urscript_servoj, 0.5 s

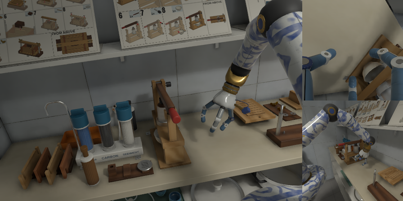R joints 6 45 -9 88 37 60 -124, 570 5 90, -2 44 -90, 1 90 44, 75, tips 0 -46 147, 40 23 147, -39 23 147. Torso joints 536. Camera -132 354 585, 89 -14 -43, -20 -97 -11
servoj([0.1004, 0.7885, -0.1492, 1.5327, 0.6378, 1.0556, -2.1625])
rq_move(120)
set_thumb([0.000, -0.046, 0.147])
set_index([0.040, 0.023, 0.147])
set_middle([-0.039, 0.023, 0.147])
set_torso([0.536])

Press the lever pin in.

servoj([0.1022, 0.7717, -0.1576, 1.5318, 0.6903, 1.0599, -2.2175])
rq_move(119)
set_middle([-0.040, 0.023, 0.147])
